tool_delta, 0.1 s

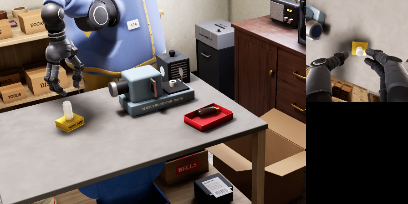R -357 663 1563, 5 100 -2, -67 2 -74, 46, tips 0 -35 177, 15 33 178, -15 34 178. Camera 824, -3 43 90, 100 8 0

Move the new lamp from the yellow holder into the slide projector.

R489508501497496503500t500500500i500500500m500500500
